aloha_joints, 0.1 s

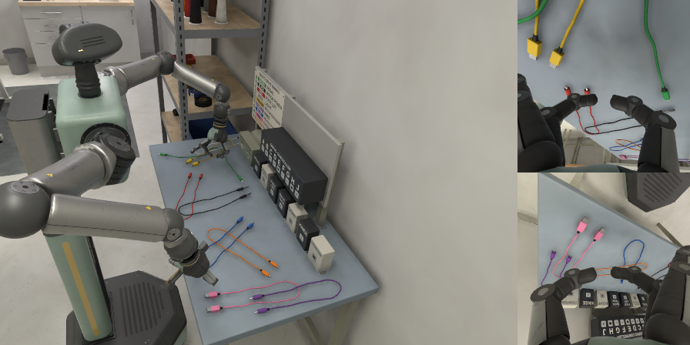R joints 54 128 -79 137 -42 12 -16, 264 -448 157, 28 26 -93, -52 85 8, 18, tips 0 -19 129, 23 100 131, 0 17 130, -23 100 131. L joints 94 42 -112 88 -72 19 -75, 515 248 77, -20 -16 -97, 84 -53 -9, 16, tips 0 18 129, 23 -103 129, 0 -16 131, -23 -102 129. Torso joints 747. Base. Camera 99 -1102 1020, 36 73 -59, 92 -39 8
[1.645, 0.733, -1.958, 1.539, -1.259, 0.325, -1.317, 0.13, 0.000, 0.018, 0.129, 0.023, -0.103, 0.129, 0.000, -0.016, 0.131, -0.023, -0.102, 0.129, 0.948, 2.230, -1.383, 2.396, -0.742, 0.213, -0.286, 0.14, 0.000, -0.019, 0.129, 0.023, 0.100, 0.131, 0.000, 0.017, 0.130, -0.023, 0.100, 0.131, 0.747, 0.000, 0.000, 0.000]

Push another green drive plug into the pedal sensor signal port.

[1.617, 0.683, -1.916, 1.478, -1.241, 0.317, -1.170, 0.13, 0.000, 0.018, 0.129, 0.023, -0.103, 0.130, 0.000, -0.016, 0.131, -0.023, -0.103, 0.129, 0.949, 2.231, -1.383, 2.397, -0.742, 0.214, -0.286, 0.14, 0.000, -0.018, 0.129, 0.023, 0.103, 0.128, 0.000, 0.017, 0.131, -0.023, 0.103, 0.128, 0.747, 0.000, 0.000, 0.000]
